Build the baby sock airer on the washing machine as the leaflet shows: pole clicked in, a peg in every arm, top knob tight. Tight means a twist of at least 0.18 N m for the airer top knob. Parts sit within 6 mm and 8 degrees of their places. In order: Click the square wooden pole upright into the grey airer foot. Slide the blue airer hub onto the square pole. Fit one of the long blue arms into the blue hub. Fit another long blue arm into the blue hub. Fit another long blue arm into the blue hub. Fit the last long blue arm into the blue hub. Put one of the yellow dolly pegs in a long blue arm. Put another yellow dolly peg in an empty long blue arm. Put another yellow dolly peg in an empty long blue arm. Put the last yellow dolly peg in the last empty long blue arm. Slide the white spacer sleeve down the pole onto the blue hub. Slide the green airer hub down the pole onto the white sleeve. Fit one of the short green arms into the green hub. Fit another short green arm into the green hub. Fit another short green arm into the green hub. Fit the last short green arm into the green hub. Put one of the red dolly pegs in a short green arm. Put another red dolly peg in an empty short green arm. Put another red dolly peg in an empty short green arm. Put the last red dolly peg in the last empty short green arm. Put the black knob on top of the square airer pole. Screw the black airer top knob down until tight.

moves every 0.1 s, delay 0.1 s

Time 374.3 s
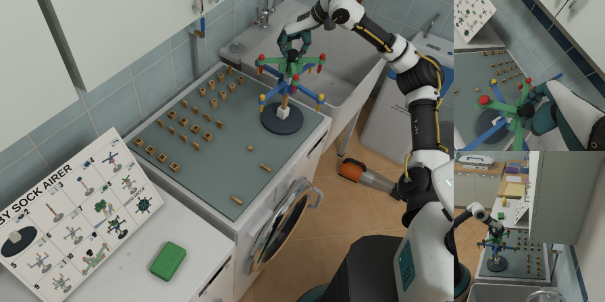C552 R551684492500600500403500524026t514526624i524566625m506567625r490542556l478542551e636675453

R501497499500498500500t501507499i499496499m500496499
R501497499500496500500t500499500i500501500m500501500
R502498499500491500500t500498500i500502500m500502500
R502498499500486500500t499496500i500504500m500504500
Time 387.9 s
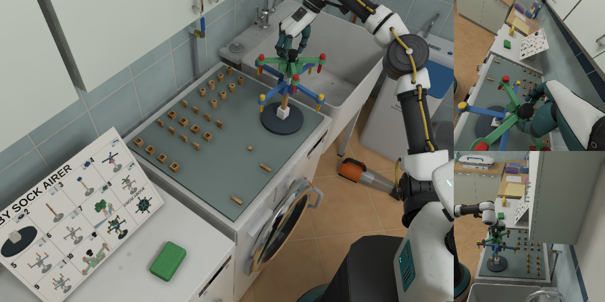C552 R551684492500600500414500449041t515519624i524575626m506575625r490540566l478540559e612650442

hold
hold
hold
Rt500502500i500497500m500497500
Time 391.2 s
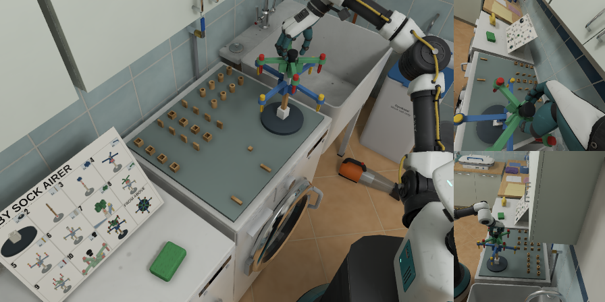C552 R552684492501600500406501466042t514519624i524576625m506576625r490540563l479539558e623652444

Rr500500502
R502498497500498500500l500500501
hold
hold
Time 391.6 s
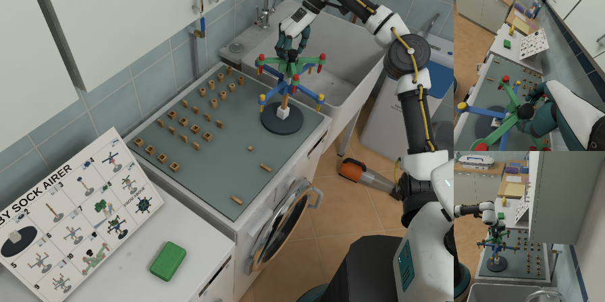C552 R551684492500600500414500450042t514519624i524575625m506575625r490540566l479539559e613650442

R502499498t501504500i500496500m500495500
R502499498500501500500
Rt500504500i500496500m500495500
R502499497500502500500t500503500i500496500m500495500
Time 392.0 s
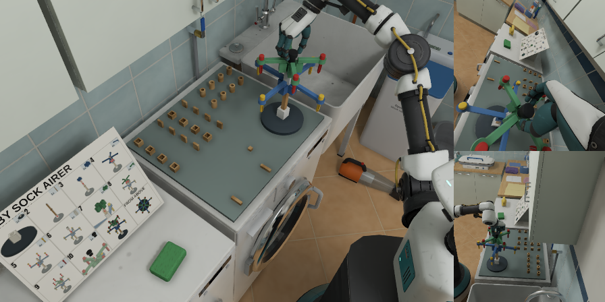C552 R551684492500600500413500450035t515521624i524572625m506571625r490540566l478539560e613650442

R502499497500503500500t500503500i500496500m500495500
R502498498500503500500t500504500i500496500m500495500
R502499498500504500500t500499500i500496500m500501500
R502499498501508500500t500501500i499500500m500499500
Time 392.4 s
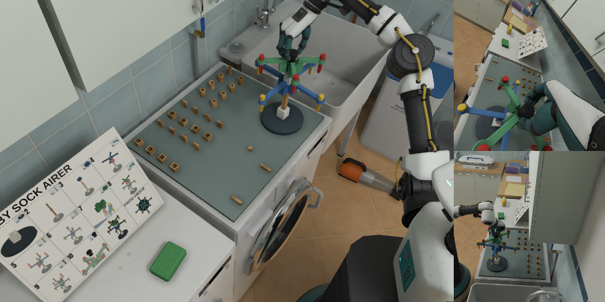C552 R551684492500600500412500453029t515524624i524568625m506568626r490540566l478539560e615650442

R503499498501517500500t501507498i499498499m500495498r500500499l501500499
R503499499500525500500t501513498i499495499m500493498r500500497l501500497
R502499499500529500500t501513497i499493498m499492497
R502499499500531500500t501513497i499491498m499490497r500500497l501500497
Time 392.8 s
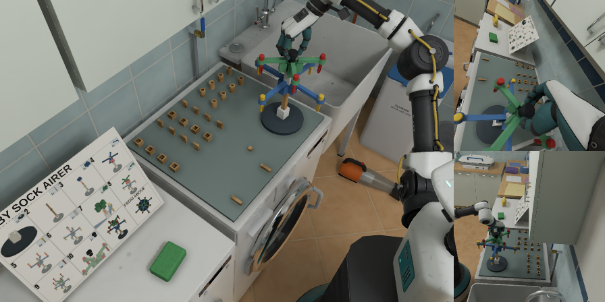C552 R552684492501600500404501473028t515526624i523568625m507568626r490540565l479539559e627654445

R501499498501533500500t501514496m499489496r500500497l501500497
R501499499501532500500r500500497
R501498499501522500500m500489496r500500497l500500498
Rr500500497l500500498
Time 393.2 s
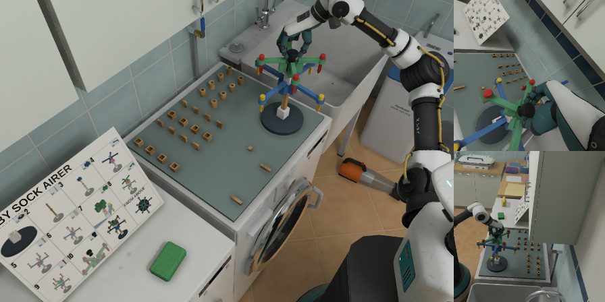C552 R551684491500600500401500516026t515526624i524567625m506568625r491540561l480539555e636673452

R502498498500502500500t501512497i499493498m500491497l500500498
R502498498t501514497i499492498r499501498l500501498
Rt501512497i499493498
R502498499500499500500t500506499i500497499m500496499
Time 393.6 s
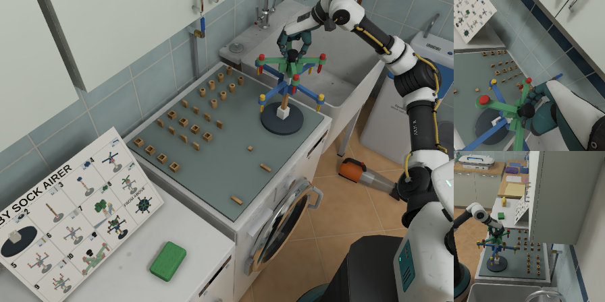C552 R551684491500600500403500524027t515526624i524567625m506568625r490540558l479540552e635678454

R502498499500497500500t500500499i499500500m500499500r501499501l500499501
R502498499500494500500t500498500i500502500m500502500
R502498498500489499500t500496500i500504500m500504500
R502499498500482500500t500494501i500506500m500507500r500500502l500500502
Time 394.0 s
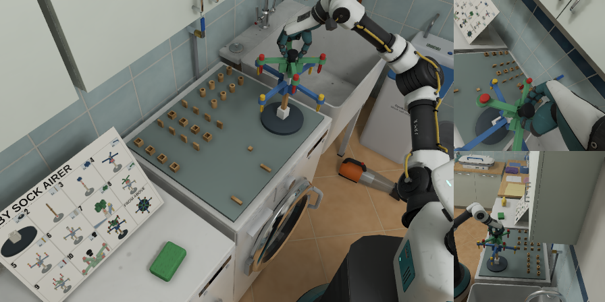C552 R551684492500600500402500520030t515524624i524569625m506569626r491540558l479539553e636675453

R501499498500474500500i500506500m500506499r499500503l500500503
R501499499500468500500i500503500m500503499l501499503
R500497499500467501500r500500502l501499503
R499497498500469501500m500499500r500500502l500500502
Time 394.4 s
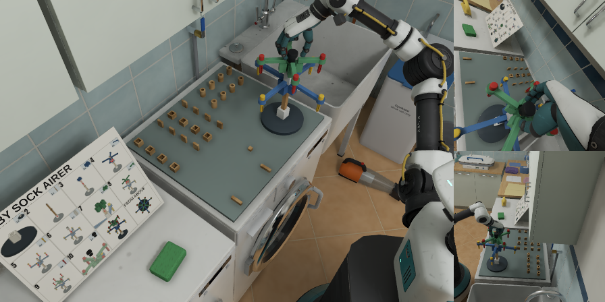C552 R552684492502600500401501487042t515519625i524575625m506576625r490540561l479539556e632659447

R499497498500471501500r500500502l500500502
R500497497501480501500r500500502
R500498497501490501500r500500502l500500502
hold
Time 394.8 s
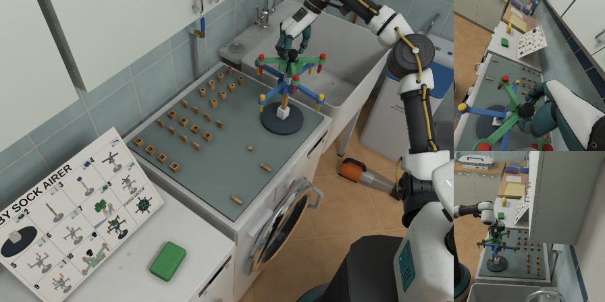C552 R551684492500600500413501451042t515518625i524575625m506575625r490540564l479538558e614650442

Rr500501502l500501501
hold
hold
R501499497499501500500t500504500i500496500m500497500
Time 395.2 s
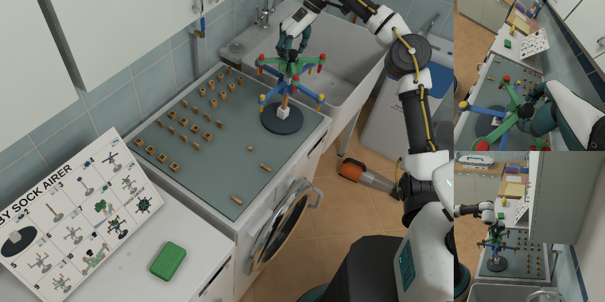C552 R551684492500600501414500449042t515518625i524575625m506575625r490540566l479539560e613650442

R501499497t500506500i500495500m500496500
R501499498500502500500t500506500i500495500m500496500
R501499498500502500500t500505500i500495500m500496500
R502499498500502500500t500500499i500495500m500496500
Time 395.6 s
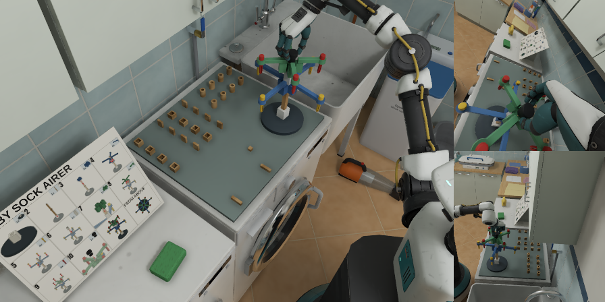C552 R551684492500600500413500451032t515523625i524570625m506571625r490541566l479539560e614650442

R502499497500503500500i500495500m500496500
R502499497500505500500i500499500m500495500
R502499498500508500500t500505499i499498499m500500499r500500499
R503499499500516500500t501513498i499496499m500498499r500500497l500500498
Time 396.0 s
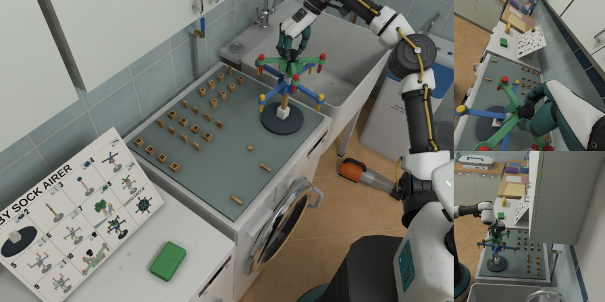C552 R551684492500600499410500456030t515522624i524567626m506567625r490541566l479539560e617650443

R503499499500525500500t501514497i499494498m500496498l501500497
R502499498501530500500t502511498m500494498r500500497
R501499498501531500500t502511498i499491498m500492498r500500497l501501497
R501499498501533500500t502513497m500491497
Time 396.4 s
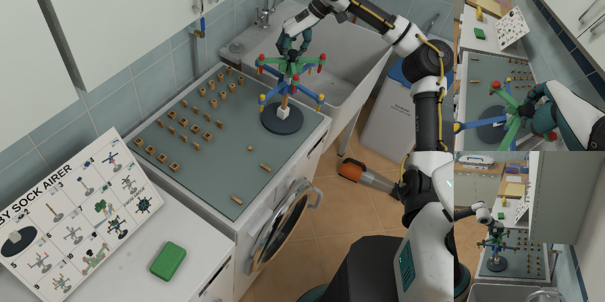C552 R552684492501600500401501488027t514526624i524567625m506569625r491541563l479539557e631658447

R500498498500532500500t503514497i498490498r500500497l500500498
R500498498500522500500l500500498
Rt503515496r499500497l500500498
Rl500501498
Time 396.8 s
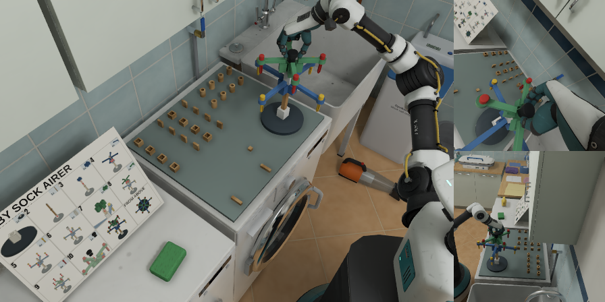C552 R551684492500600499403500524027t515526624i524567626m507568625r491540559l479540554e635676453

hold
Rr500501498l500501498
hold
hold
R501497499i499491497r500502499l500501500
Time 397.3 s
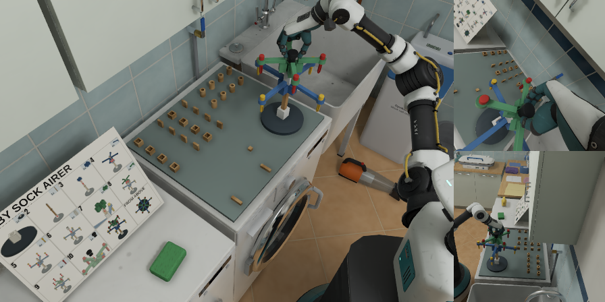C552 R551684491500600500403500524026t515526624i524567626m507568625r490541557l478541551e635676453

hold
hold
hold
R502497499501499501500t501508499i499496499m500496499
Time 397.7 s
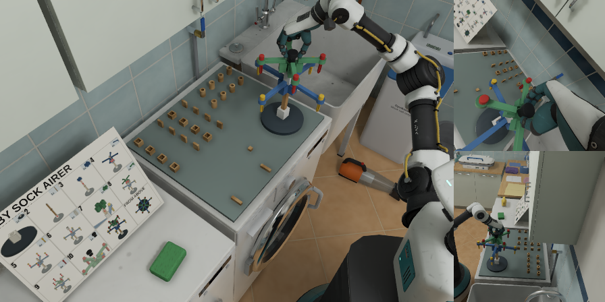C552 R551684492500600499403501524026t515526624i524566625m507568625r490543556l478542551e636675453

R502497499501496501500t499500500i500500501m500499500
R502498499500491500500t500498500i500502500m500502500
R502498499500486499500t500496500i500504500m500504500
R502499498500478499500t500494500i500507499m500506500r500499502l500499501
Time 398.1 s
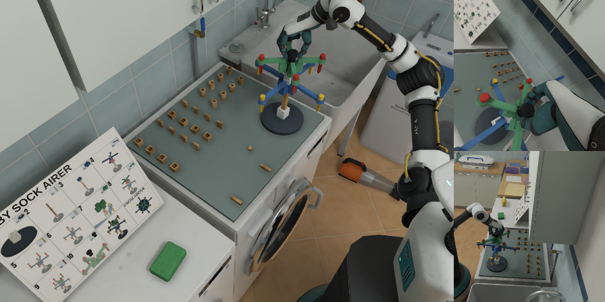C552 R551684492500600500402500518030t515524624i524568626m507569625r490543556l478542551e636674453

R501499498500471500500i499506499m500506500r500497503l501498505
R501498499500467501500t500498500i500503500m500503500r500498506l500499503
R500497499500468501500r500499504l501498504
R499497498500470501500l501498503
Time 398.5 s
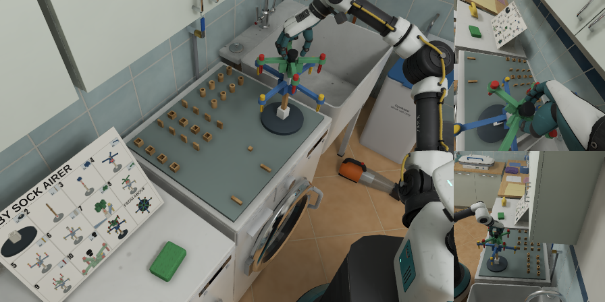C552 R552684492501600500402501482042t515519624i524575625m507575625r490540560l478540555e630657446

R499497497500475501500r500500502l501499503
R499498497500485501500r500500502
Rr500500502l500500502
R503499497r500500502
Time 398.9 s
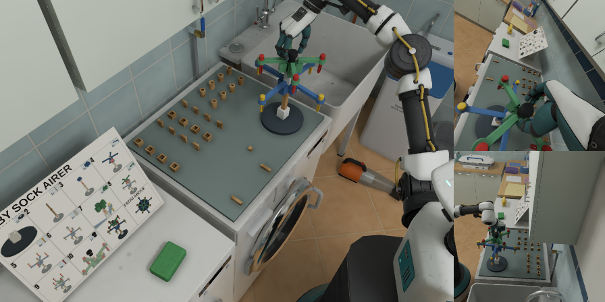C552 R551684492500600500413500450041t515519624i524575626m507575625r490540563l479539558e613650442

R503498497500500500500r500500502
hold
hold
hold
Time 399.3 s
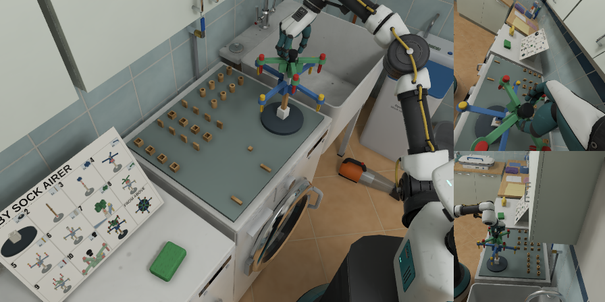C552 R551684492500600500414500449041t515519624i524575626m507575625r490540565l479539559e612650442

hold
R503499497
hold
hold
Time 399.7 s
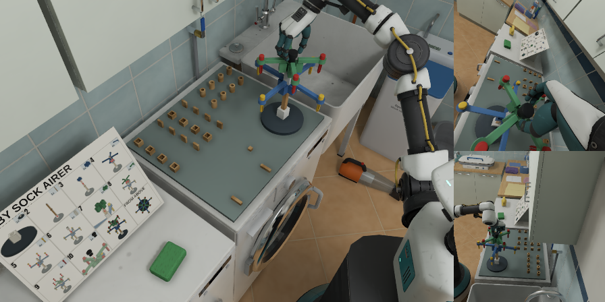C552 R551684492500600500414500449041t515519624i524575626m507575625r490540566l479539559e613650442

hold
Rt500502500i500497500m500497500
R501499497500501500500t500505500i500494500m500495500
R502499497500502500500m500495500
R502499497500502500500t500504500i499494500m500495500
R502499498500502500500t500504500i499494500m500495500
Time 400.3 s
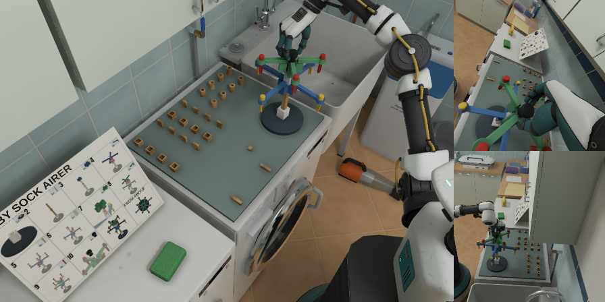C552 R551684492500600500413500450033t515523624i524570626m507571625r490540566l479539559e614650442

R501498498500503500500t500504500i500494500m500498500
R501499498500505500500t500504499i500498499m500498499
R502499498500508500500t501511497i499496498m499495498r500500498l500501498
R503499498500516500500t502517495i499493497m499492497r500500497l501500497
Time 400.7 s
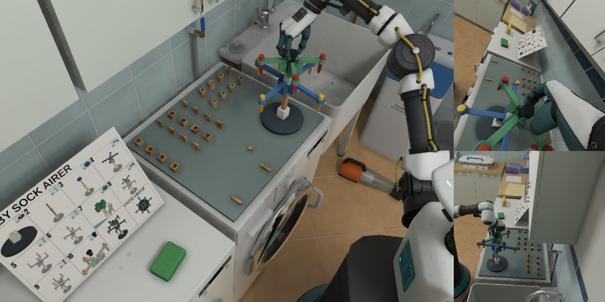C552 R551684492501600499411500454029t515524625i524566626m507568626r490540566l479539559e616650443

R503499498500525500500i499492498r500500497l501501497
R502499498501530500500t502516496i499490498m500491497r500500497l501501497
R501499498501531500500i498490498r500500497
R501499498501532500500r500500497l500500498
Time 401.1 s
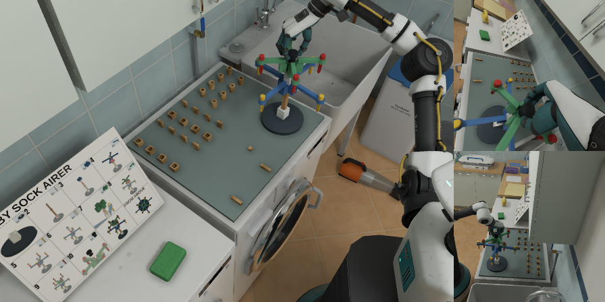C552 R552684492501600499401500483026t515527624i524567625m506568625r490540562l479540556e631658447

R501498499501532500500r500500497l500500498
R501498499500522500500
R501498498500510500500r500501498l500501498
hold
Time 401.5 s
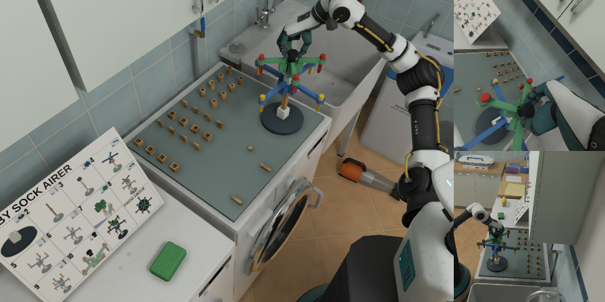C552 R551684492500600500403500522026t515526624i524567626m506568625r491540558l479540553e635677453

hold
Rr499501499l500501499
hold
Rt502512497i499493498m500493498
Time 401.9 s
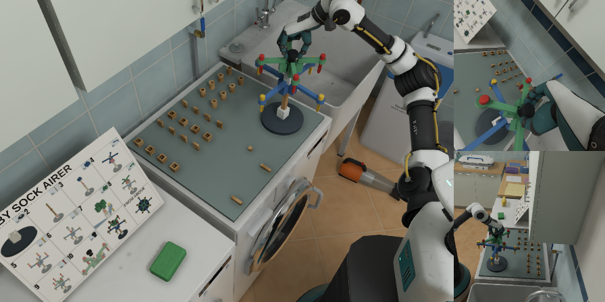C552 R551684491500600500403500524026t515526624i524566626m506568625r490542557l478542551e635678454

R502498499500498500500t501504499i500498499m500498499r501500500
R501498499500496500500t500499500i500501500m500501500r501499501l500499501
R501498498500491500500t500497500i500503500m500503500
R502498498500486500500t499495500i500505500m500505500
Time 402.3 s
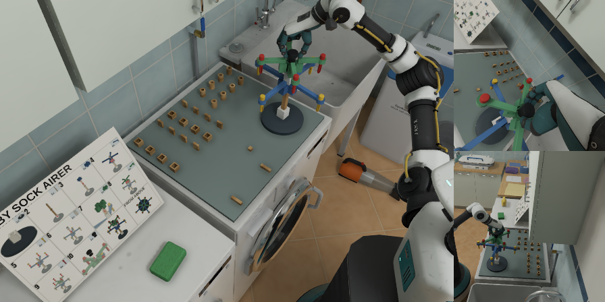C552 R551684492500600500402500520029t515525624i524568626m506569625r491541557l478541552e635676453

R502499499500478500500t500493500i499508500m500506500r499500503l501499503
R502499499500471500500t500496500i499505500m500504500r499499504l501499504
R501498499500467500500i500502500m500501500l500499502
R499497498500468501500r500500505l500500502
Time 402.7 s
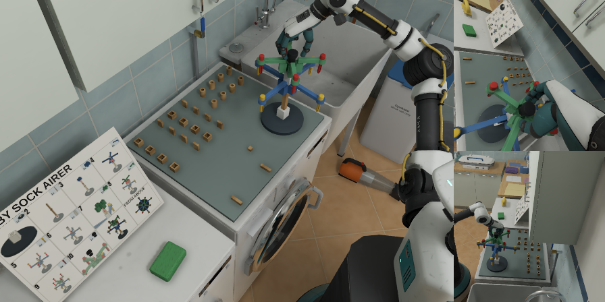C552 R552684492501600499401501487042t515519624i523575626m506575625r490540561l479540555e634662449

R498497497500470501500l500500502
R499498497500475501500
R500498497500485501500r500500502l500500502
hold
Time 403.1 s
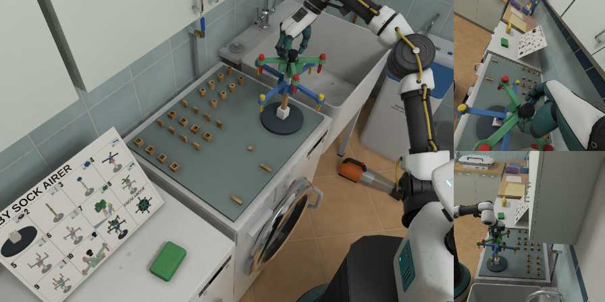C552 R551684492501600500413500451042t515519624i524575626m506575625r490540565l478540557e616650442

hold
Rl501500501
Rt500502501i500497500m500497500l501499501
Rt500504501i500494500m500495500
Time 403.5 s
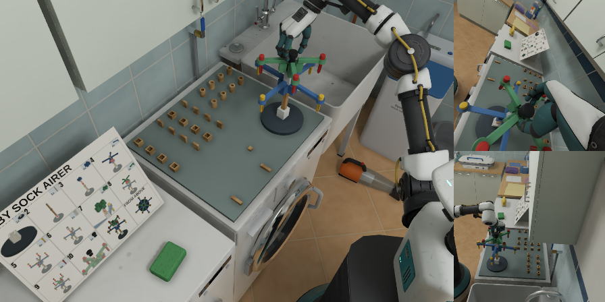C552 R552684492500600499414500449041t515519624i524575626m506575625r490540566l479540559e613650442

R501499498501501500500t500505500i500494500m500495500
R502499498501502500500t500506500i500494500m500495500
Rt500506500i500494500m500495500
R502498498500502500500t500500499i500494500m500495500
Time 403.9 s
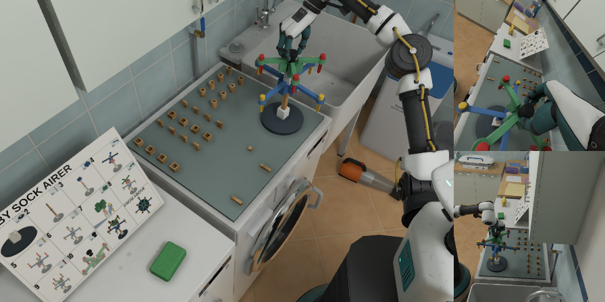C552 R551684492500600500413500451030t515524625i524568626m506569626r490540566l479539559e614650442

R501499498500503500500t501505499i499497499m500497499
R502499498500504500500t501512497i499495498m500495498r500500497l500501498
R503499498500506500500t502519495i498493497m500493496
R503499498500514500500i499492498r500500497l501500497
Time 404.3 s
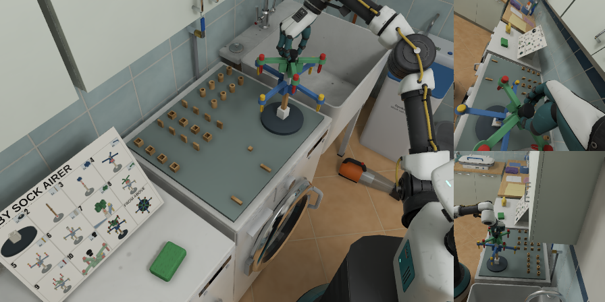C552 R551684492500600500411500455027t514525624i524567626m506568626r490540565l479539558e616650443

R503499498500523500500i499490498m500491497r500500497l501500498
R502499498500529500500r500500497l501500498
R502499498501531500500t503516496m499490497r500500497l500500498
R501499498501532500500
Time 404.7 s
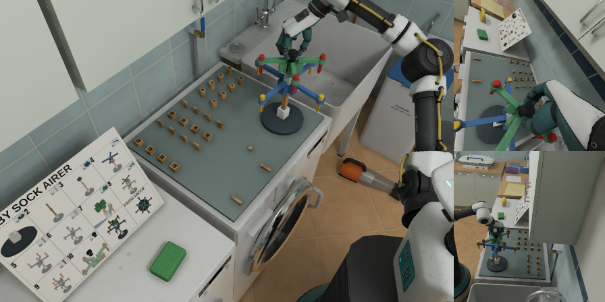C552 R552684492501600499401500485026t514527624i525567626m507569625r490540561l479540555e630657446

R501499498501534500500i498489497r500501497l500500498
R501498498500525500500
R501498498500513500500r500501498l500501498
hold
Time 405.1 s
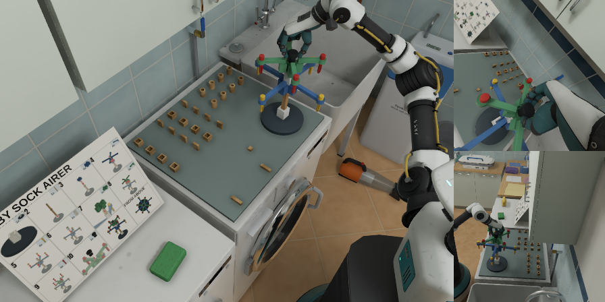C552 R551684492500600500403500523026t515526624i525567626m506568625r490541558l479540553e635677453

Rr499501499
hold
Rt502511498i498493498m500494498r500501499l500501499
R501498498500498500500t500502500i500498500m500499500r501500500l500501500
R501498498500495500500t500499500i500502500m500502500l500499500
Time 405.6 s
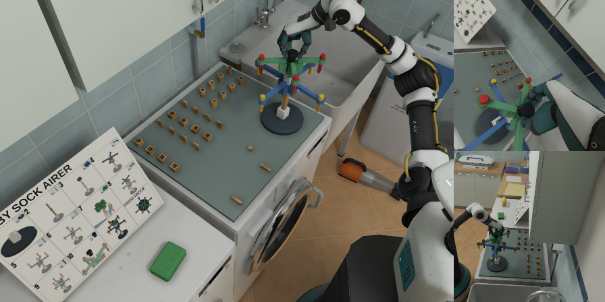C552 R551684492500600500403500524026t515526624i524567626m506568625r490542557l478541552e635678454

R502499499500490500500t500497500i500504500m500504500r500499501l500499501
R502499499500484500500t500494500i500508500m500506500r500499501
R502499499500476500500t500494500i500507500m500506500r500499504l501498502
R501498499500470500500i499504500m501503500l501499505
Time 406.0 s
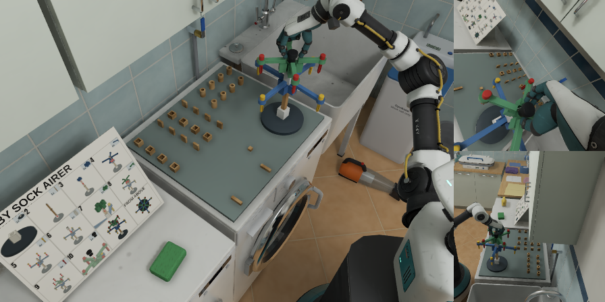C552 R552684492500600500401500511035t514523624i524572626m506572625r491541558l478540552e636671452

R500497498500467500500i499500500r500499503
R499497498501468501500r499501504l500500503
R499497498500470501500t501500500l500500502
R500498497500477501500i500499499r499501503l500500502
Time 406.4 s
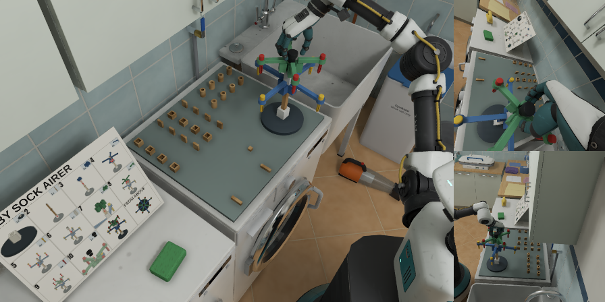C552 R552684492501600500405501469042t514519624i524575626m506575626r491540562l479539557e625653445

R500498497500487501500r500500502
hold
hold
hold
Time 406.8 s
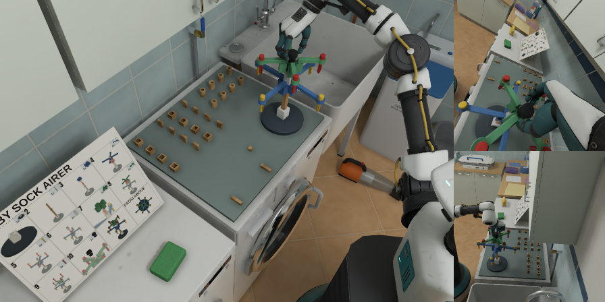C552 R551684492500600500414500449041t515519624i524574625m507575626r490540565l478539559e613650442

R501499497500501500500t500505500i500496500m500495500
R501499497500502500500
R501499497500502500500t500505500i500496500m500494500
R502499498500502500500t500504500i500496500m500494500
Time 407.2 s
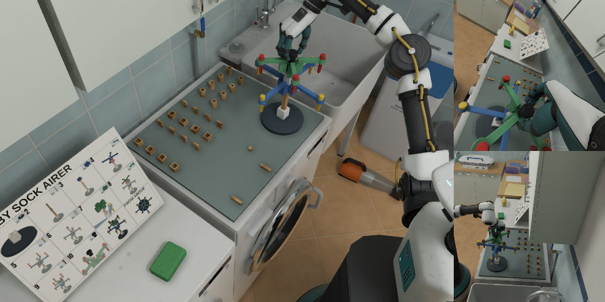C552 R551684492500600500413500450035t515522624i524571625m506572626r490540566l478539559e614650442

R502498498500502500500t500504500i500496500m500494500
R502499498500503500500t500499500i500496501m500499500
R502499498500505500500t500503499i500499500m500497499
R502499498501508500500t501511498i499498499m500494498r500500499l500500499
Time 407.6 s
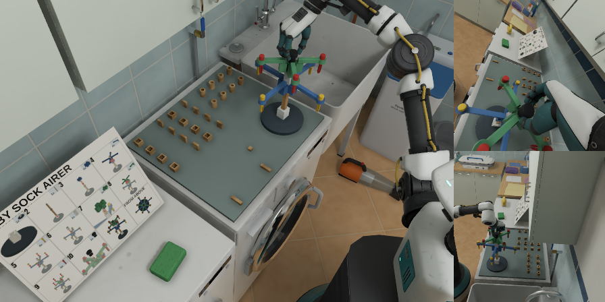C552 R551684492500600500412500453029t515524625i524568626m507568626r490540566l478539559e616650442

R503499498501517500500t501517496i499495498m499491497r500500497l501500497
R503499498500525500500t502517495i499493498m499490496
R502499498500529500500t502516496r500500497l501501497
R501499498500531500500i499492498m500489496r500500497
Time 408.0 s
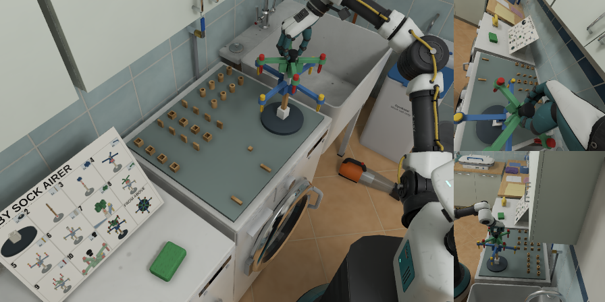C552 R552684492500600500404500473027t515527624i523568625m506568626r490540563l479539557e628654445

R501499498501533500500t502514496l500500498
R501499498501533500500r500500497l500500498
R501498498500522500500
R501498498500510500500r500501497l500501498
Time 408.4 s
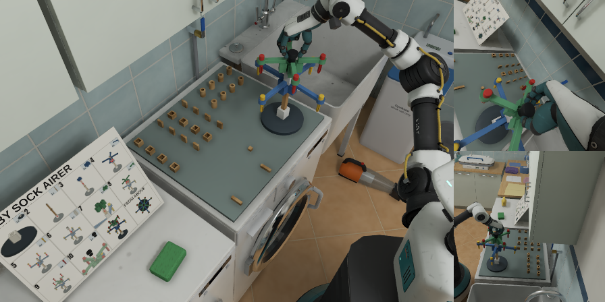C552 R552684492500600500401500516027t515527624i524568625m506568626r490540560l479540554e636675453

hold
hold
Rt501515496r500501499l500501499
R501498499500499500500t501508498i500496499m500495498
